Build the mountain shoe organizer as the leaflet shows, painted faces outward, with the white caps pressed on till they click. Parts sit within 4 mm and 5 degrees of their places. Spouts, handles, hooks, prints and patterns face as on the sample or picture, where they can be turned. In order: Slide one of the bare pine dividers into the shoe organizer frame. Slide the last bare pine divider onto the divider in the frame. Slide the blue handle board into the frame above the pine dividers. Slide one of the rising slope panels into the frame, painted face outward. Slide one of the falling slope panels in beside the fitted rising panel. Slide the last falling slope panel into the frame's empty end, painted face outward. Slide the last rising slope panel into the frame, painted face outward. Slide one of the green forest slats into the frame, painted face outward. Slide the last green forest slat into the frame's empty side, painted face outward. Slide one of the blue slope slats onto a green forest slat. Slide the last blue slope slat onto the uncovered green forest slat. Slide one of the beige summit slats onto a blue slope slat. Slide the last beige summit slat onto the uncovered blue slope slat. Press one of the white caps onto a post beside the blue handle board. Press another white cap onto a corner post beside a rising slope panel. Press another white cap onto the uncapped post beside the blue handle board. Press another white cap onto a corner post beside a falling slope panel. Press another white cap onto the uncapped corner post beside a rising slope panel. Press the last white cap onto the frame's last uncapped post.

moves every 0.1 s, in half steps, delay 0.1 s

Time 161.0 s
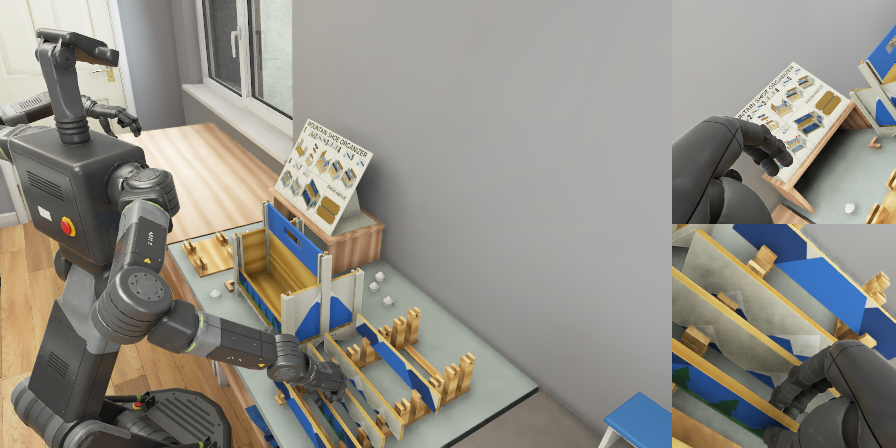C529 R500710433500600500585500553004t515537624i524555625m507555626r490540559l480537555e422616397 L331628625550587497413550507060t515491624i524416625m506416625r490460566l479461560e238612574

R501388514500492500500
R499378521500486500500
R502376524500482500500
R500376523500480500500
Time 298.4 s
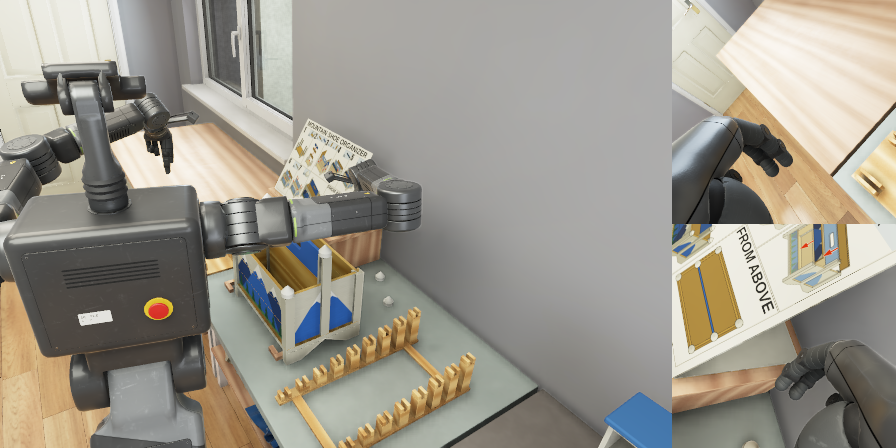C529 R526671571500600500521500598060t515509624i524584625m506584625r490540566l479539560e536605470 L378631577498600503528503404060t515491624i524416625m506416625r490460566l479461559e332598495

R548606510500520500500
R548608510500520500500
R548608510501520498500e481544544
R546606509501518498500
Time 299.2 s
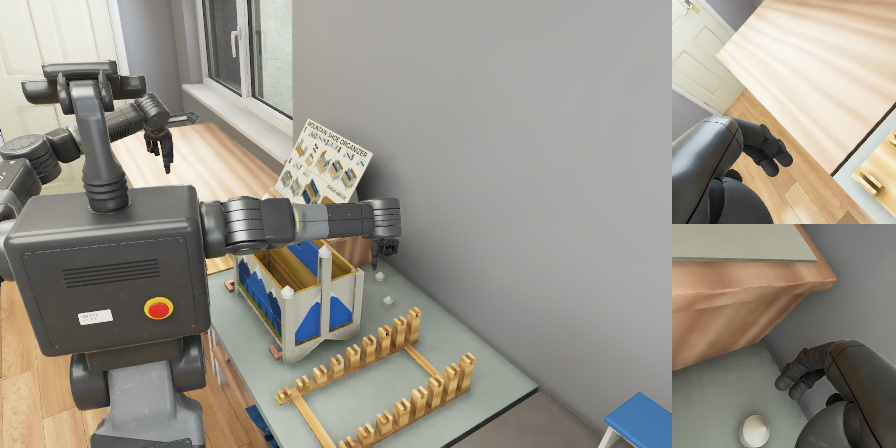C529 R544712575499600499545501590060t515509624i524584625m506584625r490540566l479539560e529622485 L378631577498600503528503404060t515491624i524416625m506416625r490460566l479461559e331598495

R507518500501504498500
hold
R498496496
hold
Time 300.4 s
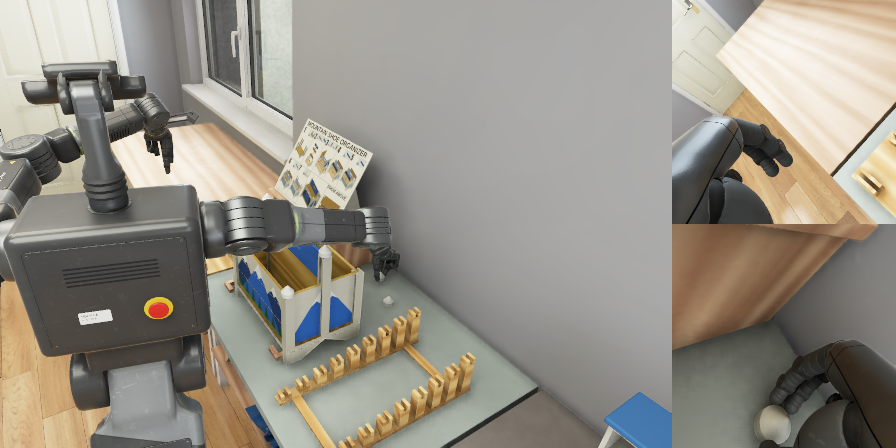C529 R546725575500600499547500588029t515525624i524568625m506569625r490540566l479539560e524631490 L378631577498600503528503404060t515491624i524416625m506416625r490460566l479461559e331598495

R498502496t500501500m500498500
Rt501506499i499498499m500498499r500500498l500500498
Rt501508498i499497499r500500497l501500497
Rt501509498i499496499m500496499
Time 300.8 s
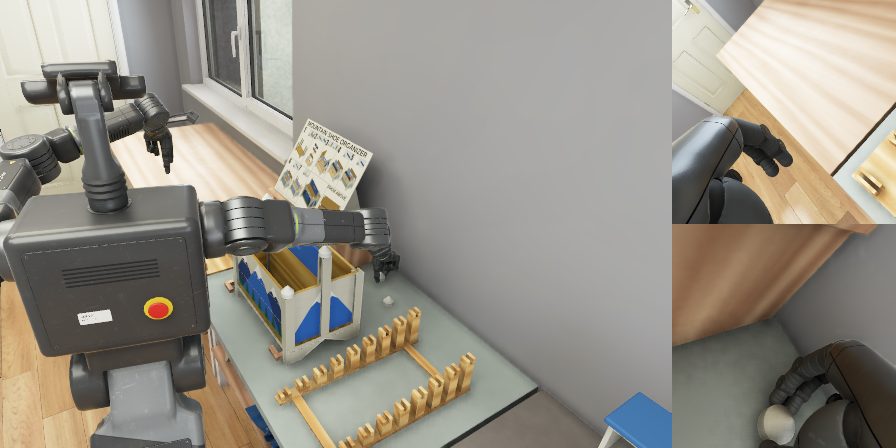C529 R546725575500600500547500588027t515525624i523567625m506567625r490540565l478539559e523632490 L378631577498600503528503404060t515491624i524416625m506416625r490460566l479461559e331598495

Rr500500497l501501497
Rr500500497
Rt500507499m500496499l500500498
Rt500505499i500497500m500497499r500500497l500500498
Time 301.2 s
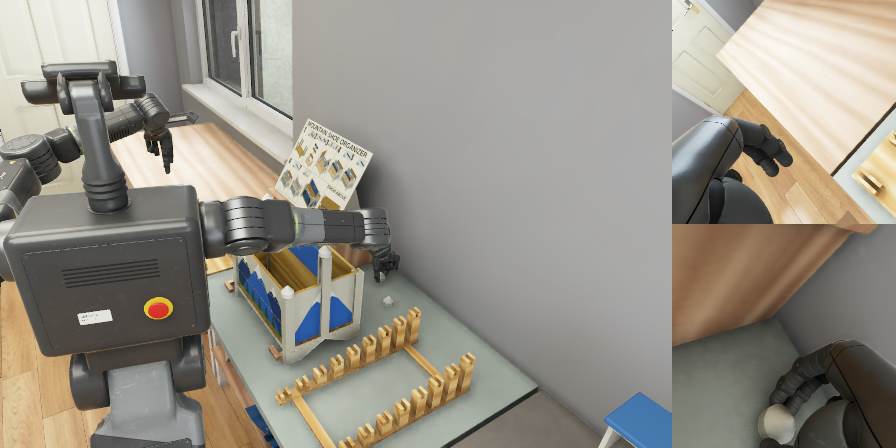C529 R546725575500600500547500588026t515526624i523566625m506567625r490540561l479540555e523632490 L378631577498600503528503404060t515491624i524416625m506416625r490460566l479461559e332598495

Rl500500498
Rr499501498l500501498
Rt500507499
Ri500497499m500496499l500501499
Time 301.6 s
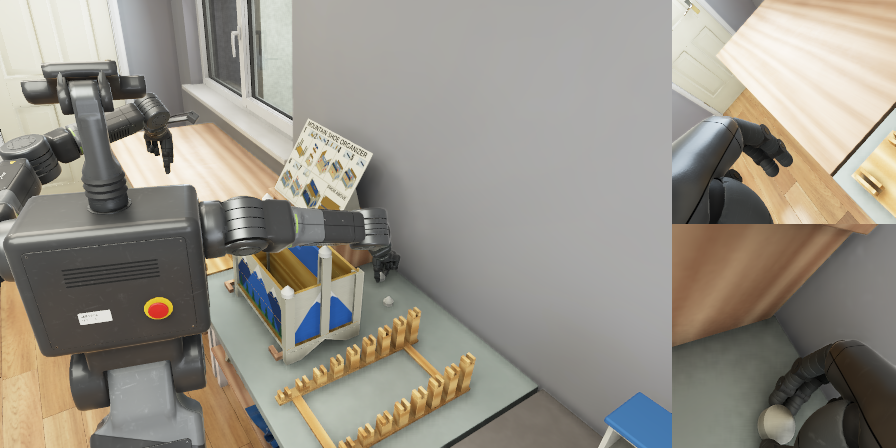C529 R546725575500600500547500588026t515526624i524566625m506567625r490541558l479541553e523632490 L378631577498600503528503404060t515491624i524416625m506416625r490460566l479461559e332598495

R497492498t500508498r500501499
R498480496l500500499
R497454498t500506499r500501499l500500499
R495424497t500505499m500497499
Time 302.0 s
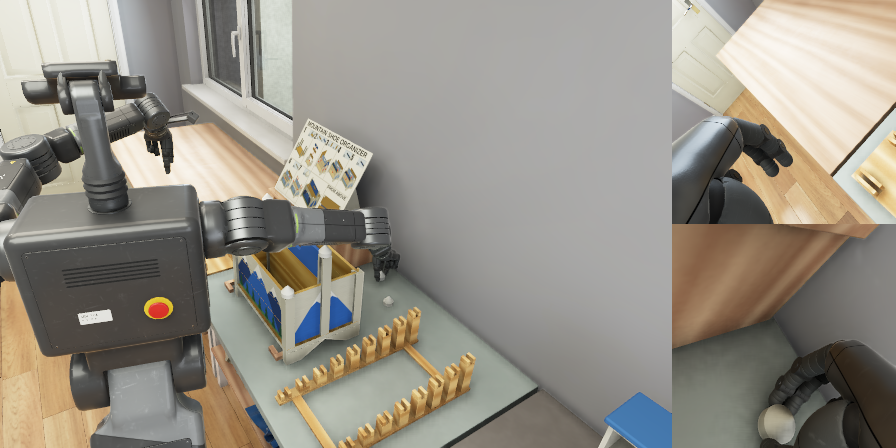C529 R546724575500600499547500588026t515526624i524566625m506567625r490542557l478541552e523631490 L378631577498600503528503404060t515491624i524416625m506416625r490460566l479461559e332598495

R486398496i500498500r500501500l501500501
R473386495r500500501
R463382496t501506499
R459382499t501507499i499497499m500496499
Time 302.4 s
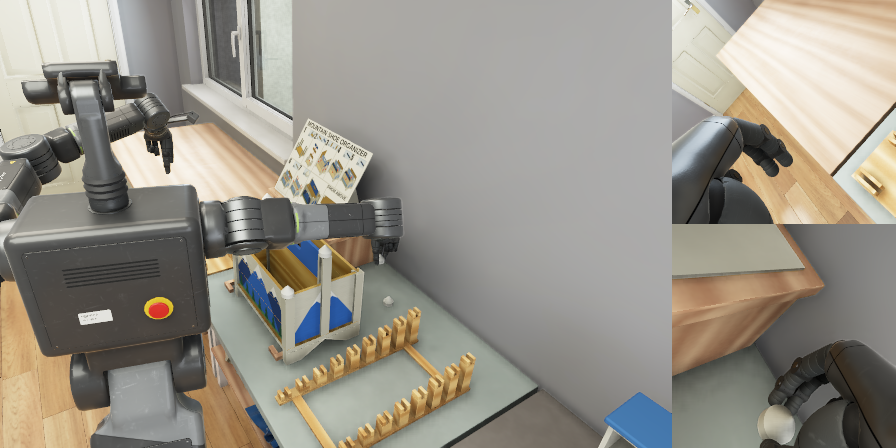C529 R543705575500600500547500588026t515526624i524566626m506567625r490542558l479541552e529621484 L378631577498600503528503404060t515491624i524416625m506416625r490460566l479461559e331598495

R459380499t501508499i499496499r500501499l500500499
R457382498r500501498
R457380498t501509498m500495498
R459382499t501508498
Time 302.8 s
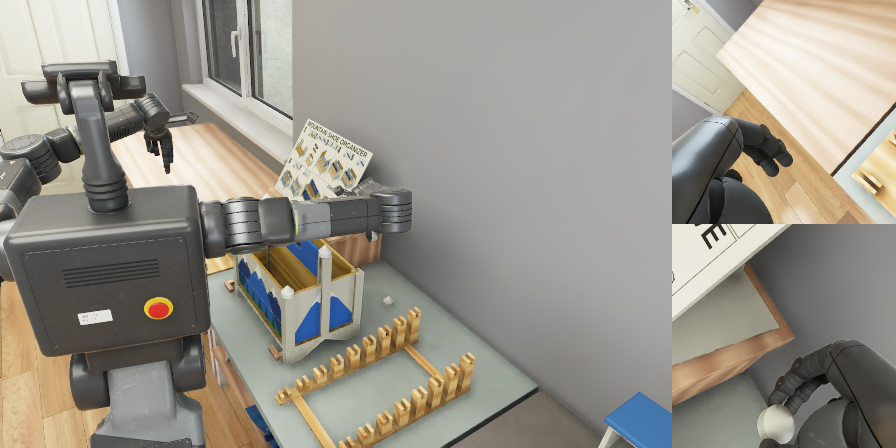C529 R535682575501600500547500588026t515526624i524566625m507567626r490543557l478541552e533612478 L378631577498600503528503404060t515491624i524416625m506416625r490460566l479461559e331598495

R459382499t501506499m500496499
R459382499t500505499i500497499r500500501l500500501
R454384498t500506499
R450386498r500499502
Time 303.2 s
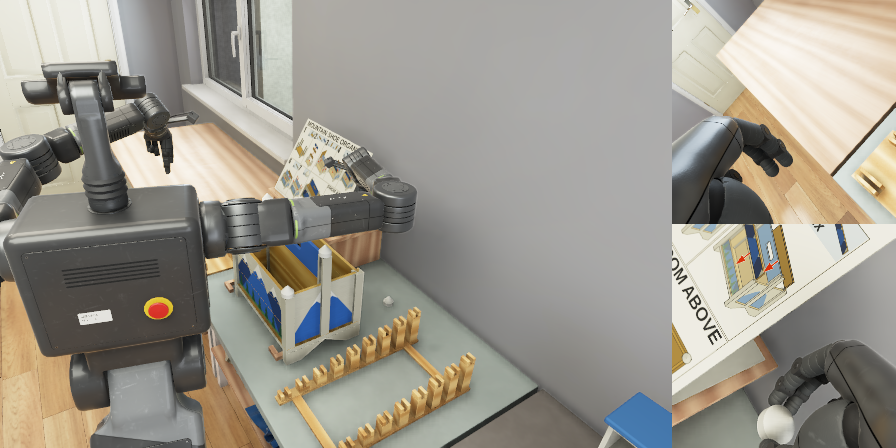C529 R527660576501600500547500588026t515525624i524566625m507567626r490543557l478541552e534609476 L378631577498600503528503404060t515491624i524416625m506416625r490460566l479461559e332598495

R432418497t500506499
R409466500
R392514498e484514539
R386540500t501505499i499499500m499497499r500500501l501499501e480516542
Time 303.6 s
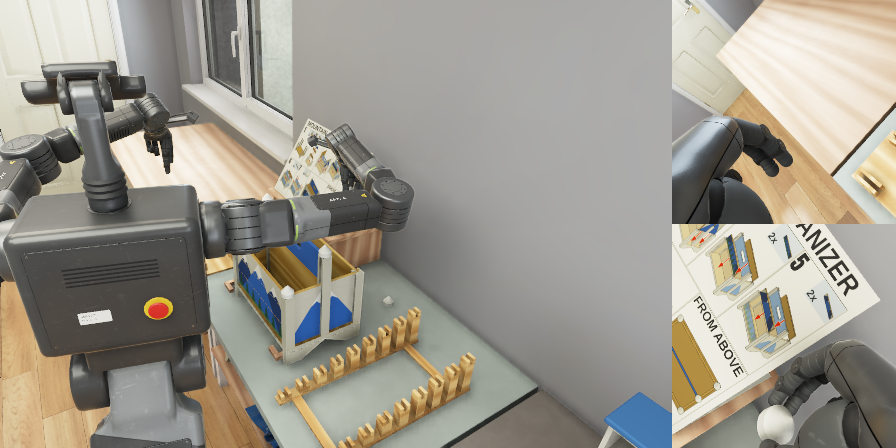C529 R513648576500600500547500588026t515525625i524566625m507567626r490542558l478541553e532610480 L378631577498600503528503404060t515491624i524416625m506416625r490460566l479461559e332598495

R387548498l501499502
R385552497r500500501
R392548498t500505499i500498500r500500501
R399544498
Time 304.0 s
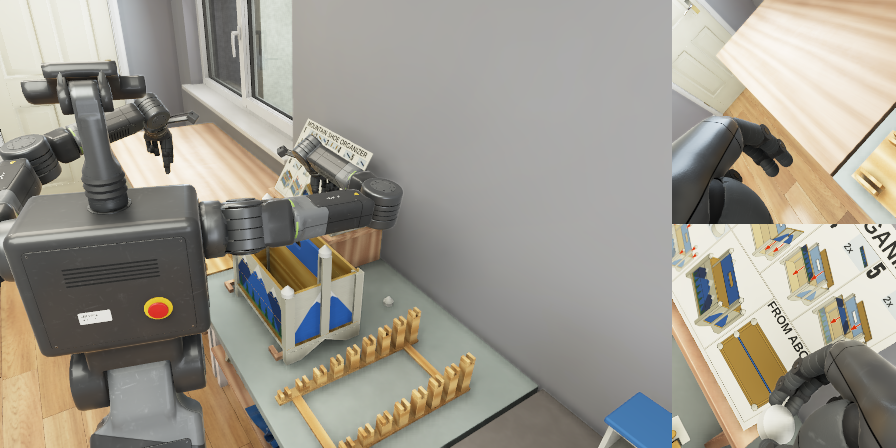C529 R491657576500600500547500588026t515525625i524566625m506567626r490542560l479540554e528614489 L378631577498600503528503404060t515491624i524416625m506416625r490460566l479461559e332598495

R417536499
R441526498
R467512497
Rt499504499m500498499
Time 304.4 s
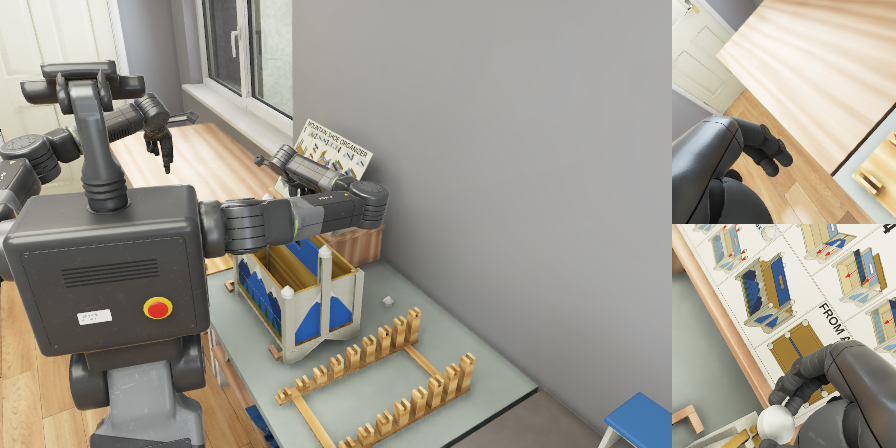C529 R477664576500600500547500588026t515525625i524566626m506567626r490542560l479540554e521619497 L378631577498600503528503404060t515491624i524416625m506416625r490460566l479461559e332598495

R498498496l500500501
R499498497t500503499r500499501
Rt500505499
Rt501506499i500497499m500497499
Rt501508499m500496499r500501499l500500499
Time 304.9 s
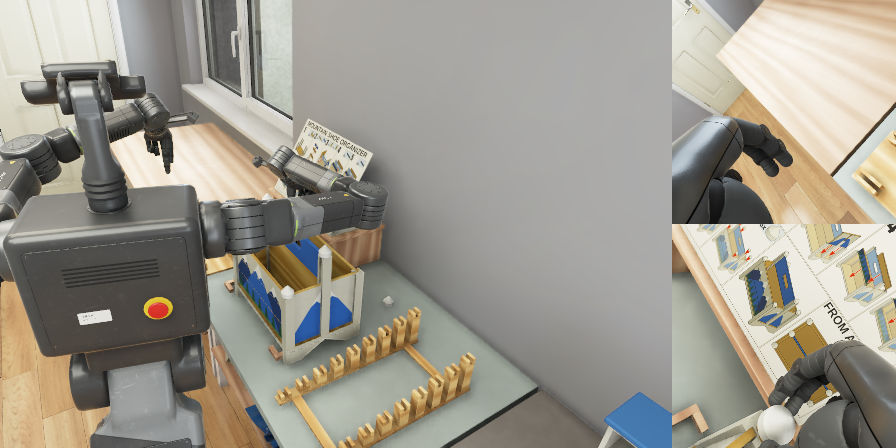C529 R476665576500600500547500588027t515525624i524566626m506567625r490541561l478540555e521620498 L378631577498600503528503404060t515491624i524416625m506416625r490460566l479461559e332598495

R498500499r500501498l500500498
R497506498504500498500t500507498
R497512498507500497500t500505499
R495516497507500497500t500504499m500497499
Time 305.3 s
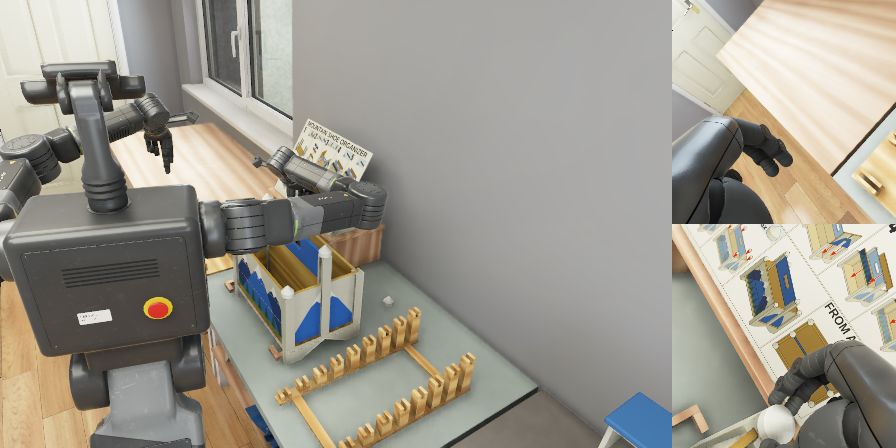C529 R476665576501600500547500588026t515526624i524566625m506567625r490542559l478540554e521620498 L378631577498600503528503404060t515491624i524416625m506416625r490460566l479461559e332598495

R497516498t501506499
R498514499
R498510499
Rm500496499
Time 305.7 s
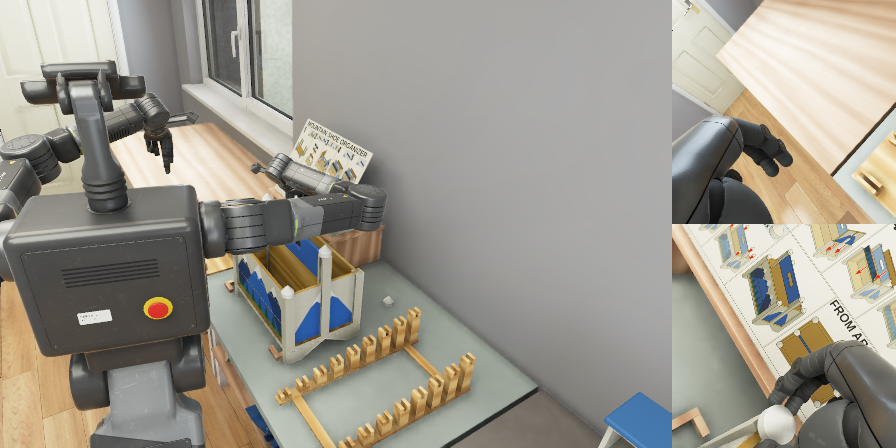C529 R476669576502600503547496588026t515526624i524566625m506567625r490542559l478540554e521621498 L378631577498600503528503404060t515491624i524416625m506416625r490460566l479461559e332598495

hold
hold
hold
hold
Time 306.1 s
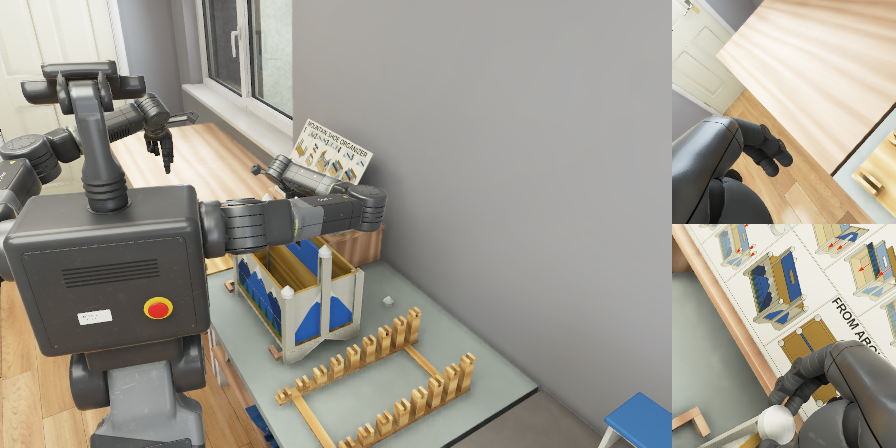C529 R476670576502600503547496588026t515526624i524566625m506567626r490542559l478540554e521621498 L378631577498600503528503404060t515491624i524416625m506416625r490460566l479461559e332598495

R499500497t501514497i499494499m500493498
R499504497t502524493i498489497m500488496
R499510497t503531489i498485495m500485494r499501499l501501499
R499514497t504532488i497484495m499484493r499501498
R499516497t504535485i497483494m499482492l500501498
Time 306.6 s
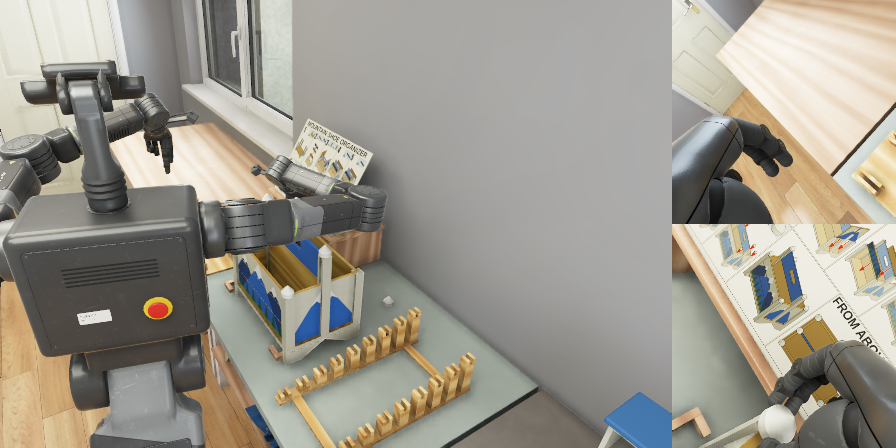C529 R476670576502600503547496588024t515527624i524565625m507566625r490542559l478540553e521622498 L378631577498600503528503404060t515491624i524416625m506416625r490460566l479461559e332598495

R499518497t505539482i497481493m499480491r500501498
Rt505540481m499479491
Ri497481493
Ri496483493m500479490r500500499
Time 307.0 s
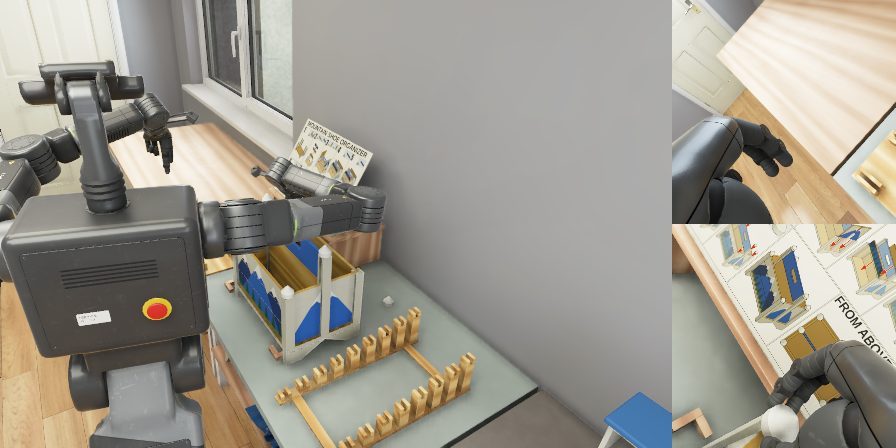C529 R475671577502600504547496588021t515528624i525563625m506566625r490543557l478541551e520622498 L378631577498600503528503404060t515491624i524416625m506416625r490460566l479461559e332598495

hold
hold
R502506497
R502500497
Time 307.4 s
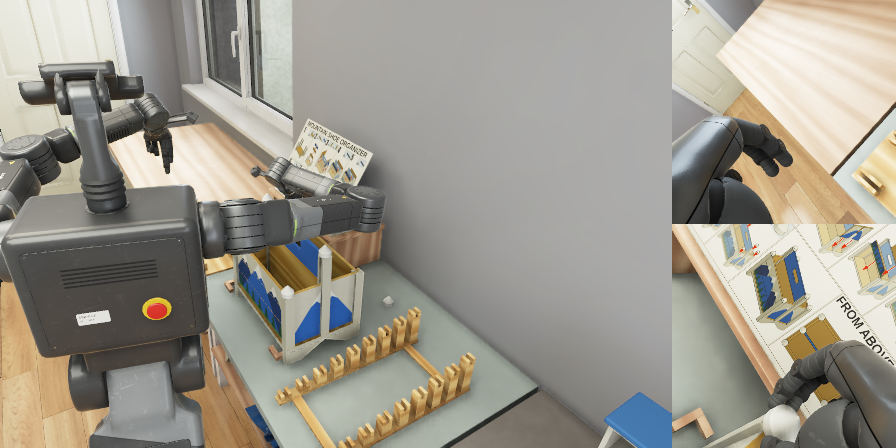C529 R475671577501600504547496588021t515528624i524562625m507567625r490543556l478541551e520622498 L378631577498600503528503404060t515491624i524416625m506416625r490460566l479461559e332598495

R502494497
R502490497
hold
hold
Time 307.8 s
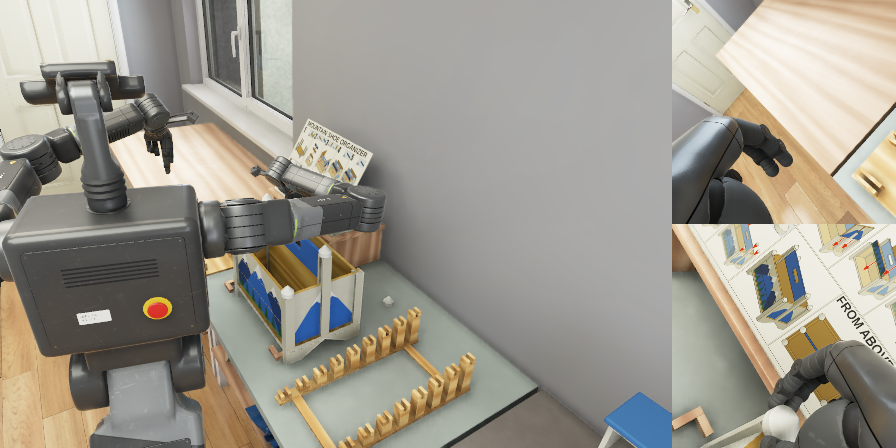C529 R475671577502600503547497588021t515528624i524562625m507567625r490543556l478541551e520622498 L378631577498600502528503404060t515491624i524416625m506416625r490460566l479461559e332598495

Rt503531488i498487496m498483493
Rt501511497i499496499m499494498
R502494497t500499500i500501500m501500500
R502494497t500499500m501501500
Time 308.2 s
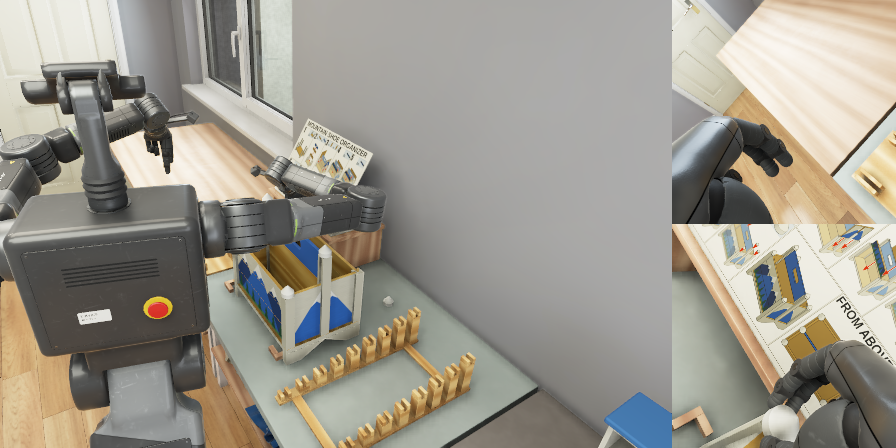C529 R475671577502600503547497588023t515528624i524563625m506567626r490543556l478541551e520622498 L378631577498600503528503404060t515491624i524416625m506416625r490460566l479461559e332598495

Rt500498500i500501500m501501500
Rt500499500i499501500m500502500
Rt500494499i499505499m500505499r500499501l500499501
R499494497t499489500i499513500m500510500r500500503l500499504
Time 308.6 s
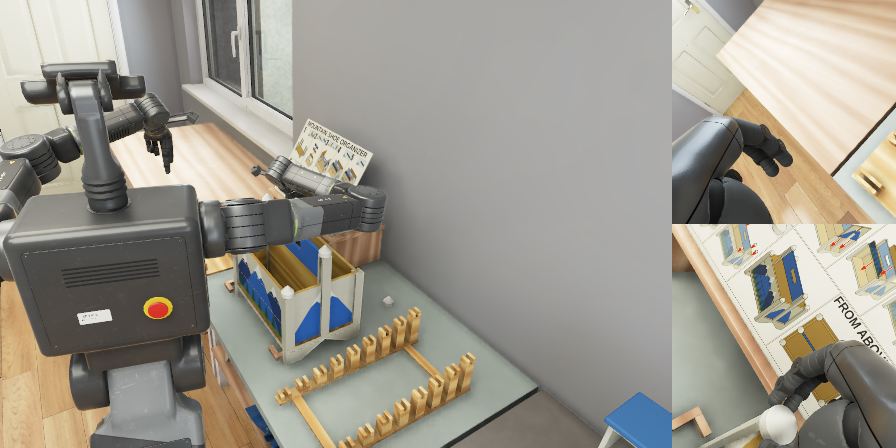C529 R476670577502600503547496588029t516525624i524566625m507570626r490543556l478541551e521622498 L378631577498600503528503404060t515491624i524416625m506416625r490460566l479461559e332598495

R499484497t499485500i500519500m499514500r500499504l500499503
R499468497i500514500m499511500r500497504l501499506
R503442495500504500500t500494500i500506500r500497504
R510426492500508500500r500498504l501499504e504474500
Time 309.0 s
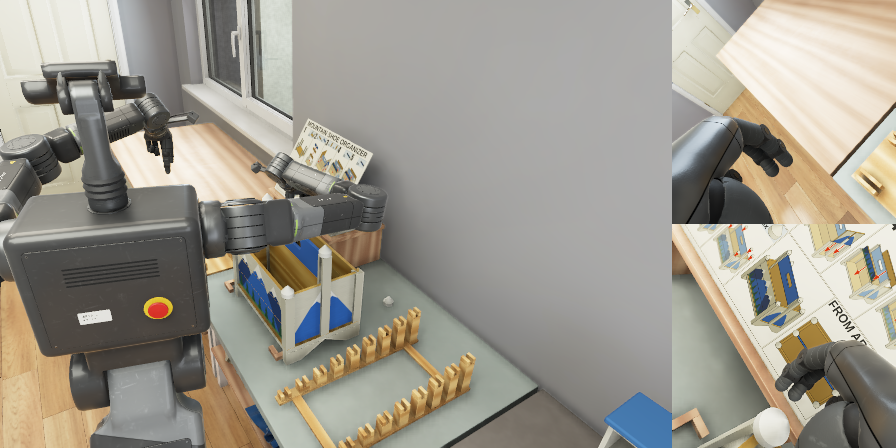C529 R476667576502600503547496588059t515510624i524584625m506584625r490540561l478540556e521621498 L378631577498600503528503404060t515491624i524416625m506416625r490460566l479461559e332598495

R531448483500520500500r500500502
R553484473500532500500r500500502
R564514466498540499500r500500502
R566520467500542500500
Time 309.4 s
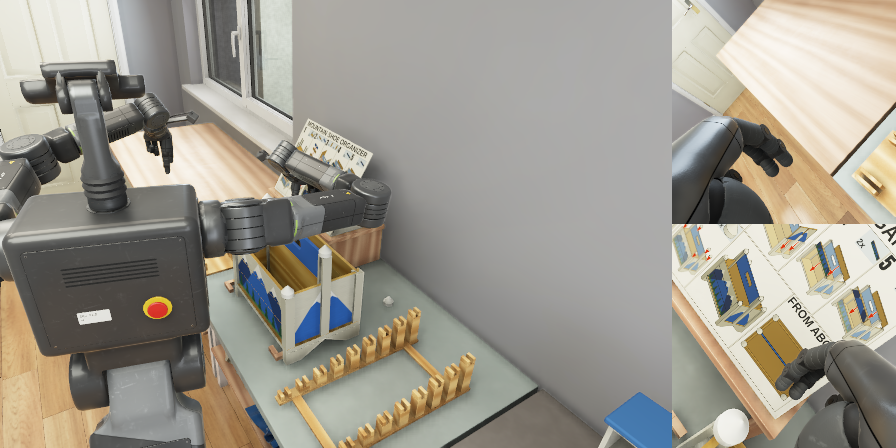C529 R483659573502600503560497580061t515509624i523584625m506585625r490539564l479539559e523617496 L378631577498600503528503404060t515491624i524416625m506416625r490460566l479461559e332598495

R566524467500542500500r500501501
R566522467500540500500r500501501
R566526467497540501500
R566532467497542501500
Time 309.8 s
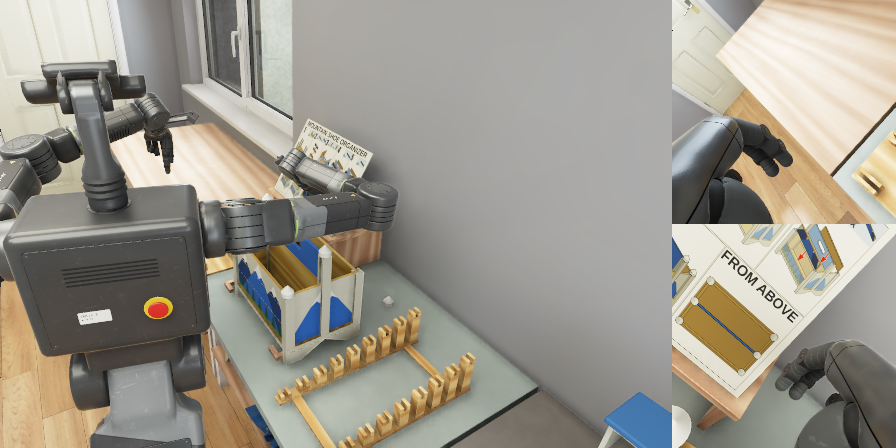C529 R496664567502600502580497560061t515509624i523584625m506585625r490540566l479539559e526617491 L378631577498600503528503404060t515491624i524416625m506416625r490460566l479461559e332598495

R566546467499542502500
R566558467500542500500
R568564468500540500500
R565566469500540500500
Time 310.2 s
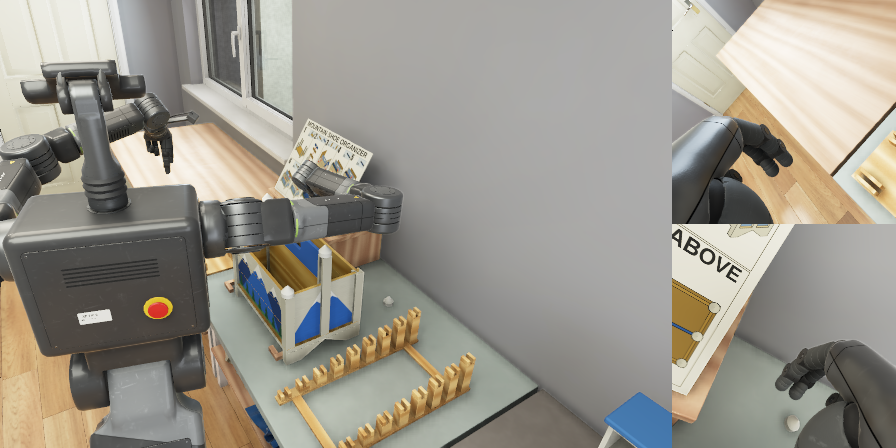C529 R509674561502600500593498536061t515509624i523584625m506585625r490540566l479539559e529616487 L378631577498600503528503404060t515491624i524416625m506416625r490460566l479461559e332598495

R565566469500542500500
R566568467500542500500
R566566467500542500500
R567566465500540500500
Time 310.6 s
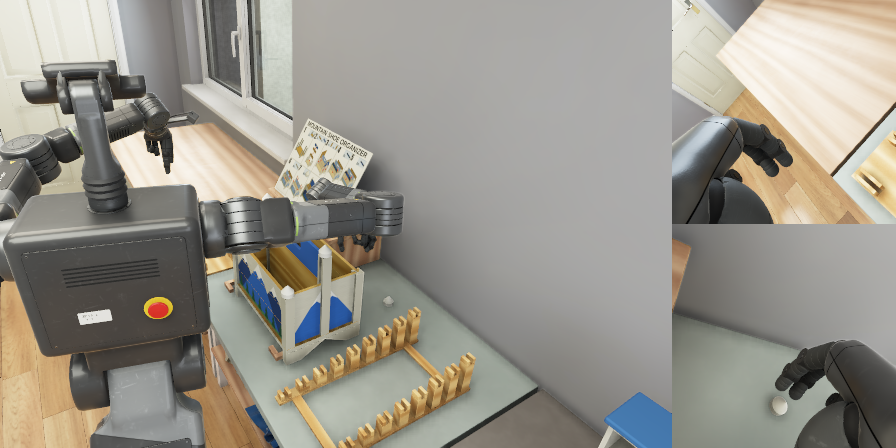C529 R523688556501600500600499509061t515509624i523584625m506585625r490540566l479539559e530618485 L378631577498600503528503404060t515491624i524416625m506416625r490460566l479461559e332598495

R566566467500540500500
R566568467500542500500
R566568467502542501500
R566566467502540501500
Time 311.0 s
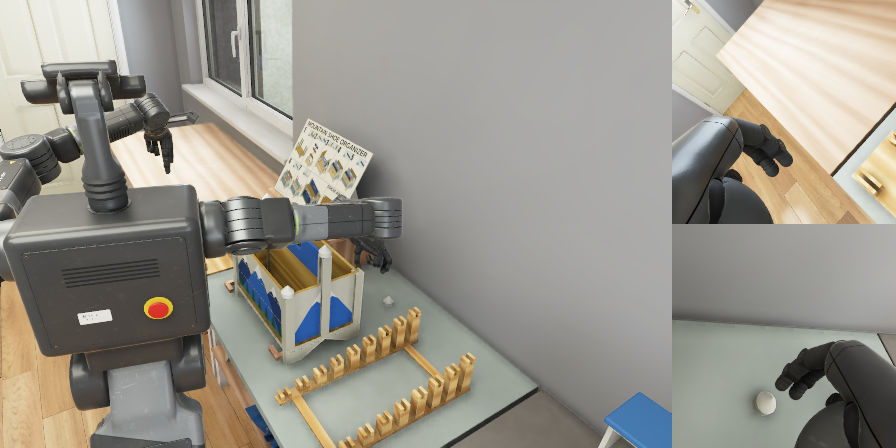C529 R536702550501600499598499481061t515509624i523584625m506585625r490540566l479539559e529621485 L378631577498600503528503404060t515491624i524416625m506416625r490460566l479461559e332598495

R562560470500538500500
R553554473500534500500e485524517
R537538480500526500500
R525524485500516500500
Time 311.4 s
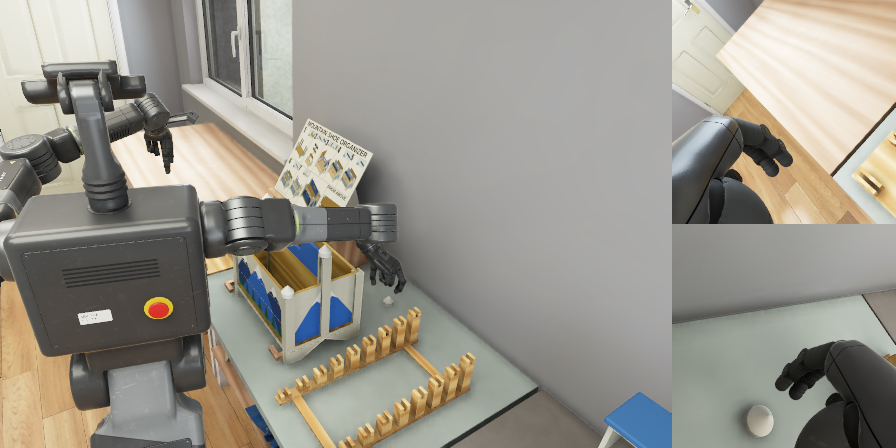C529 R547714544500600500590500457061t515509624i523584625m506585625r490540566l479539559e527625486 L378631577498600503528503404060t515491624i524416625m506416625r490460566l479461559e331598495

R511508493
R503500495500502500500
hold
hold
R498512496t500506500i500494500m500494500
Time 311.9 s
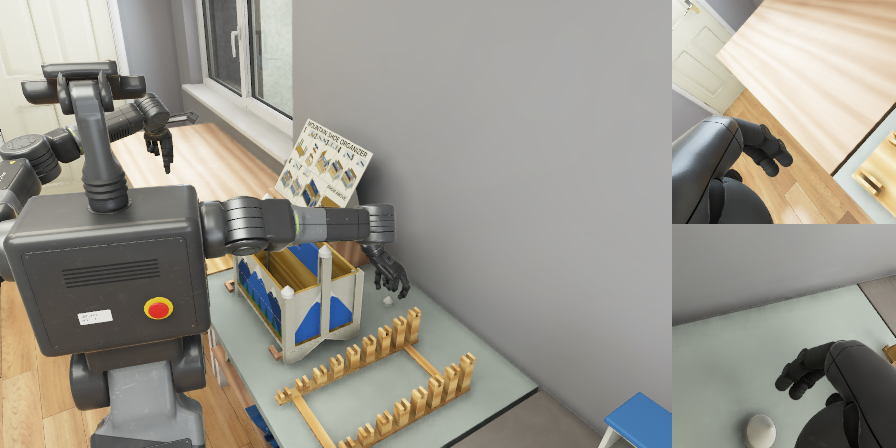C529 R550716543500600500588500453061t515509624i523584625m506585625r490540566l479539559e526627488 L378631577498600503528503404060t515491624i524416625m506416625r490460566l479461559e331598495

R495526492t500512500i500489500m500489500
R495538492t500512500i500488500m500488500
R497536493t500511500i500488500m500488500
R499528495t500509500i500495500m500495500
